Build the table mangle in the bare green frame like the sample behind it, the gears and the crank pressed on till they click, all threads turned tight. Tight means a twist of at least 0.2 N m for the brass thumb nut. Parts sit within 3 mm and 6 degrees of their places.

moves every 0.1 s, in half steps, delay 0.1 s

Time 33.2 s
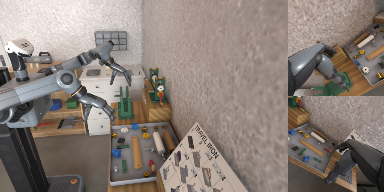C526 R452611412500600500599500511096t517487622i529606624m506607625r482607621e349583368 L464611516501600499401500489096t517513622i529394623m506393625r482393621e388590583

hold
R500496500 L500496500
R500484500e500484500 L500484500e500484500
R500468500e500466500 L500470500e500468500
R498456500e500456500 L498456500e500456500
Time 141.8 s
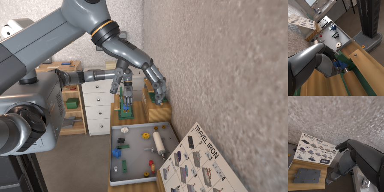C526 R496548347500600500598500479096t517487622i529606623m506607625r482607621e417546295 L470664543499600509486491599022t517472623i525434624m506434624r486439621e389609532

hold
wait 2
Lt501495499i500503500m500502500r500501500
Lt500499500i500500501m500501500r500501500
Lt500501500i500499500m500499500r500499500
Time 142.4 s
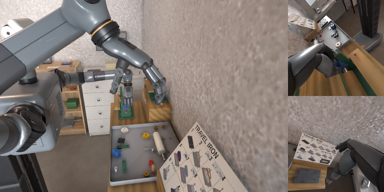C526 R496548347500600500598500479096t517487622i529606623m506607625r482607621e417546295 L470665543499600509486491599022t517472623i525434624m506434625r486439621e389609532

Lt500502500i500499500m500498500r500498500
Lt500502499i500498499m500498499r500497500
Lt500503500i500497500m500497500r500497500
Lt500504500i500496499m500497499r500496500
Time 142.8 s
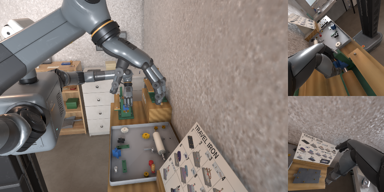C526 R496548347500600500598500479096t517487622i529606623m506607625r482607621e417546295 L470666543499600509486491599027t517474623i526431625m506431625r486436621e389609532

Li500497500
Li500499500m500498500r499494500
hold
Lt500501500
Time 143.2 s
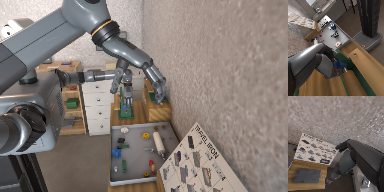C526 R496548347500600500598500479096t517487622i529606623m506607625r482607621e417546295 L470666543499600509486491599033t516478623i526428624m506428624r485431621e389609532

Lr500498500
hold
hold
L498486500
L498468498
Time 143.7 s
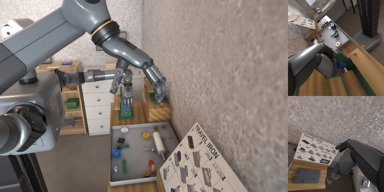C526 R496548347500600500598500479096t517487622i529606623m506607625r482607621e417546295 L470665543499600509486491599034t516478623i526428625m506428625r485428621e389609532

L500442498
L500420498e496464510
L500412496e496460510
L498422490500502500500e496468508
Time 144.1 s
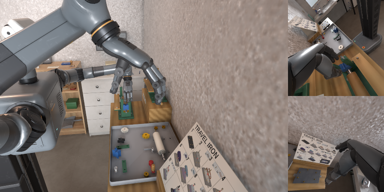C526 R496548347500600500598500479096t517487622i529606623m506607625r482607621e417546295 L470651543499600509486491599034t516478623i526428625m506428625r485428621e388604533

L497454470498506500500e492484504
L498484446498512500500
L496510422500516500500
L496522406500518500500
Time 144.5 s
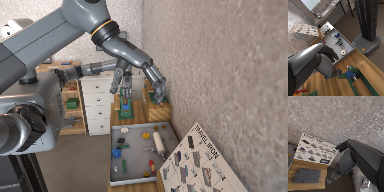C526 R496548347500600500598500479096t517487622i529606623m506607625r482607621e417546295 L469643535500600509492491599034t516478623i526429625m506428625r485428621e387600534

L494528400500520500500
L495528398500520500500
L495528396500520500500
L495526398500520500500
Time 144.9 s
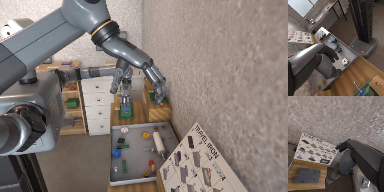C526 R496548347500600500598500479096t517487622i529606623m506607625r482607621e417546295 L468649513501600510506490599034t516478623i526429625m506428625r485428621e385604534

L495526398500522500500
L495528398500522500500e524524491
L495528398498520500500
L495526398498520500500
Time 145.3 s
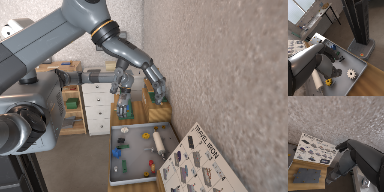C526 R496548347500600500598500479096t517487622i529606623m506607625r482607621e417546295 L467655491502599510522490597034t516478623i526429625m506428625r485428621e390609532

L495526398500520500500
L495526398500520500500
L495526398500520500500
L495526398500520500500
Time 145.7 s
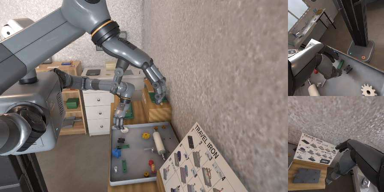C526 R496548347500600500598500479096t517487622i529606623m506607625r482607621e417546294 L466661468503599510537489592034t516478623i526429625m506428625r485428621e398617527

L495528398500520498500
L494528400498520498500
L494530412498518500500
L495534430500514500500
